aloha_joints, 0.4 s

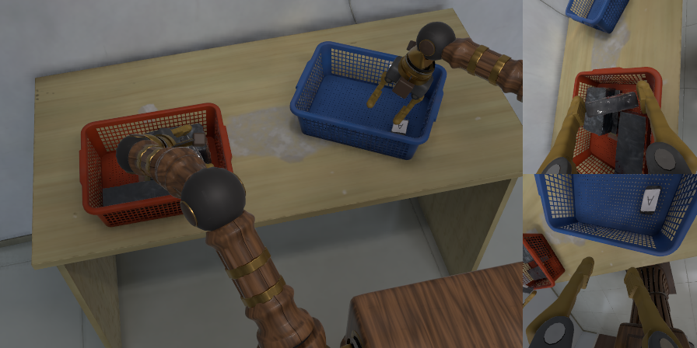R joints 119 16 64 60 132 72 76, 599 -68 194, 12 32 -94, -61 -72 -33, 51. L joints 142 15 -22 83 60 -55 39, 594 352 178, 52 -50 -69, -86 -31 -41, 81. Torso joints 225. Camera -302 338 1239, 60 -8 -80, -19 -98 -4
[2.477, 0.266, -0.381, 1.442, 1.040, -0.964, 0.688, 0.81, 2.072, 0.274, 1.124, 1.055, 2.306, 1.258, 1.324, 0.51, 0.225]

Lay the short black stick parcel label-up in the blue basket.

[2.544, 0.298, -0.284, 1.548, 1.019, -0.975, 0.345, 0.73, 2.064, 0.323, 1.177, 1.118, 2.371, 1.224, 1.358, 0.51, 0.226]
